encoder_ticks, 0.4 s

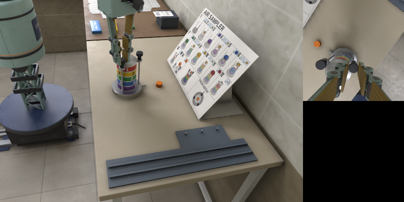R joints 52 40 98 0 42 -169, 524 -632 189, 0 0 -100, -89 -46 0, 25. Torso joints 151. Base. Camera 430 -1359 632, 22 72 -66, 97 -23 7
2638,2506,3160,2043,2527,124,25,151,0,0,2048

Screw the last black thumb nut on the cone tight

2638,2506,3159,2044,2528,332,21,151,0,0,2048
